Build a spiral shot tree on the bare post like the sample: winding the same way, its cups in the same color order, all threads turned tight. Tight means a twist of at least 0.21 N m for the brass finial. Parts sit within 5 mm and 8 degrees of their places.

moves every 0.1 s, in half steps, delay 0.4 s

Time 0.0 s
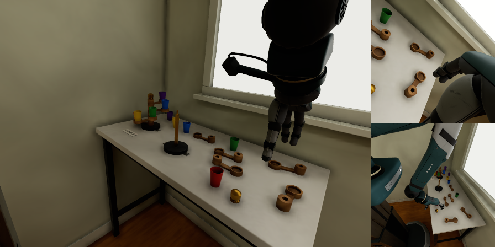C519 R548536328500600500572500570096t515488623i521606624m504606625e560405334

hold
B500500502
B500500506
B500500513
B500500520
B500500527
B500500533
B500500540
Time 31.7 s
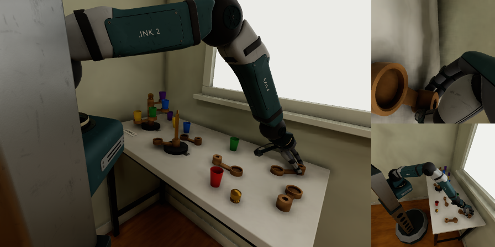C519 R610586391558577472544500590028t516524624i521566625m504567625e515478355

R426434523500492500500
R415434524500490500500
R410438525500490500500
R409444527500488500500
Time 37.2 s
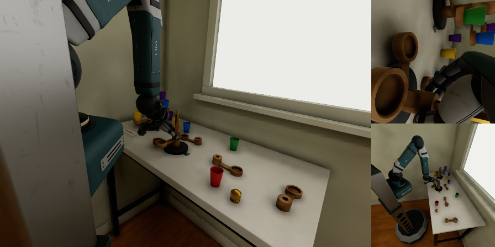C519 R492575425563575519470501595030t514521624i521566625m504567625e466445378

R512450496500510510500t501498500i500504500
R528460493505524519500
R541476490508536529500
R553486489510544535500
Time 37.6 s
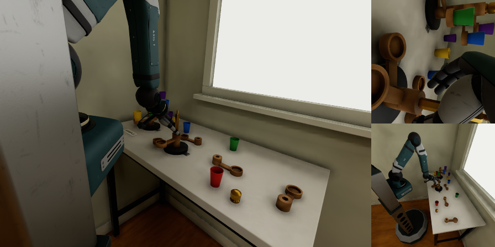C519 R492567425563575519470501595057t514510625i521582626m504581625e463438372

R555494489511548537500
R557498491513550538500
R553506493513550538500
R553510499514550537500
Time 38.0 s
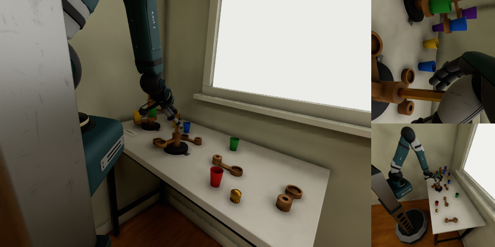C519 R496559424555583512486495599063t515508625i521586626m504585625e461431363

R547516504513544533500
R539522510512540528500
R535528518514540530500
R534532524515544534500
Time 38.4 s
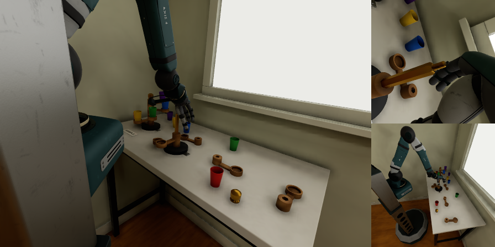C519 R506559422532595503524488596063t515508625i521586626m504585625e466431360

R531536532516546536500
R527536540517548538500
R522536547517548538500
R516536549516548536500
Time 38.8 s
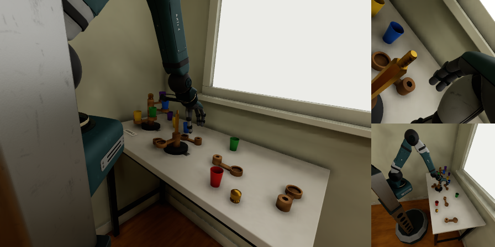C519 R514564424510599506556490582063t515508625i521586626m504585625e472436363

R511532543515542532500
R509524534511532524500
R505512519506518513500
hold
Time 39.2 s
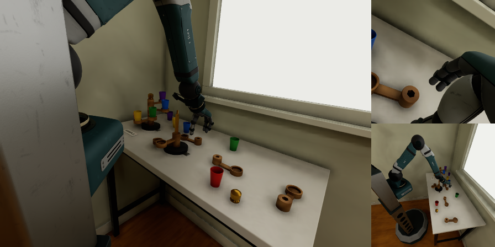C519 R519571433486597518582501557063t515508625i521586626m504585625e478444370

hold
hold
hold
R500516500t500505500i500496500m501495500
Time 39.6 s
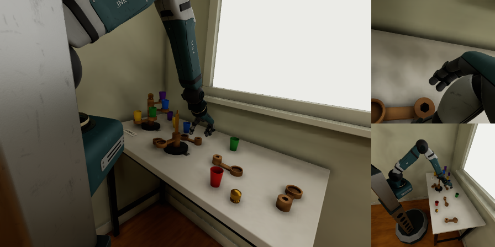C519 R520576441474592530592514537063t515508625i521586626m504585625e481450375

R500530500
R500536500i500496500m500495500
R502534499t500504500i500495500m500495500
R502526499t500504500m500495500
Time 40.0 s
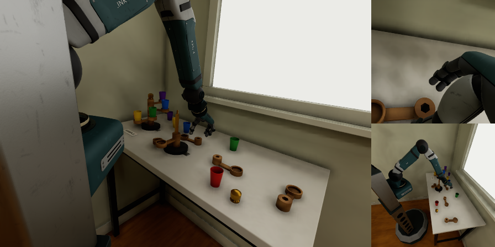C519 R520576441474592530592514537063t515508625i521586626m504585625e481450375

R500516500t500504500i500495500m500495500
R500506500t500504500i500495500m500495500
Rt500504500i500494500m500495500
Rt499504500i500494500m500495500
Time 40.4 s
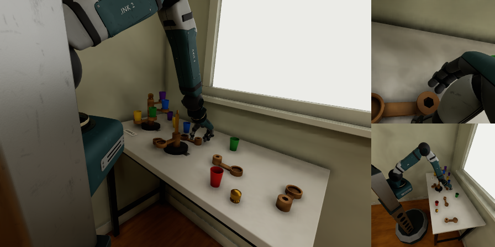C519 R520584441474592530592514537051t516513625i521580626m504578625e483454378

Rt499505500i500494500m500495500
Rt500505500i500494500m500495500
R500500500t500505500i500494500m500495501
Rt500501500i500494500m500501500
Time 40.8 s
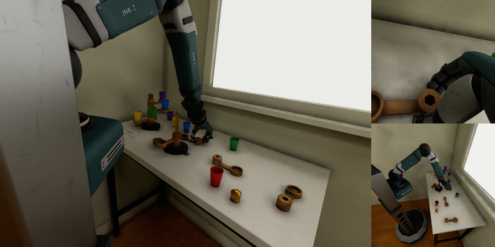C519 R520585441474592530592514537040t516518625i521573626m504572625e484456379

Rt500503499i500498499m500499499
Rt501511497i500495498m500497498
Rt502519496i500491497m500494499
Rt502522494i500487496m500493498
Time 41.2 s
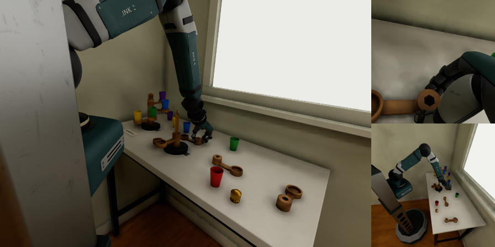C519 R520585441474592530592514537031t515521625i521567626m504567626e484456379

R502498499t501520495
R509488485500504500500i499486496m500493497
R518476468500508500500
R535472441500514500500
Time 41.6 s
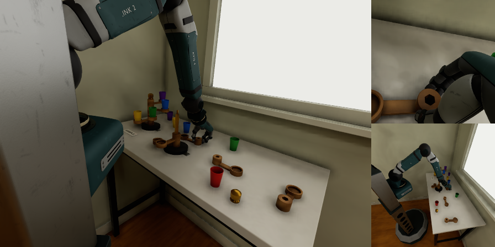C519 R520585441474592530592514537029t515523624i521566625m504567625e484456379

R549476420500520500500
R560480411500522500500
R564484411500522500500
R572486414500522500500
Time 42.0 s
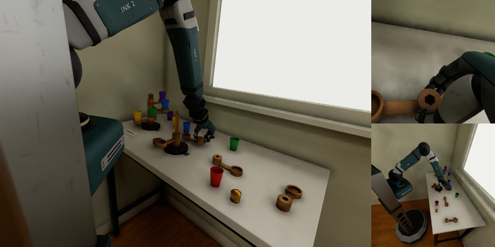C519 R523582436475592531593514533028t515524624i521566625m504567625e484454377

R579488419500524500500
R586494424500522500500
R589498429500522500500
R590498433500520500500
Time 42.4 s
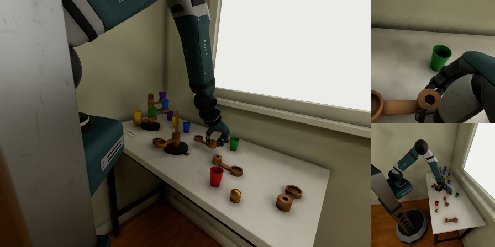C519 R536578419481592535597514518028t515523624i521566625m504567625e488449367

R593498434500520500500
R597500438500518500500
R598506450500516500500
R593516479500510500500
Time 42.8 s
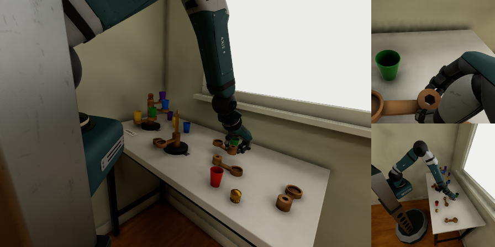C519 R554577404487592538599514501028t515524624i521566625m504567625e495449358

R585524507
R560526521
R532524521
R513514513
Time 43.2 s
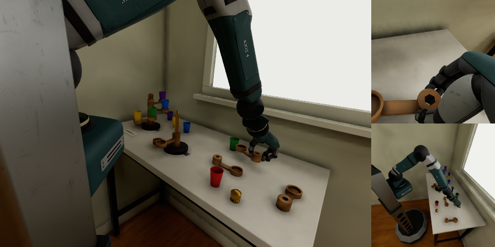C519 R574577394491592539598514489028t515524624i521566625m504567625e503453352

hold
R500500500
hold
R500500500500500497500
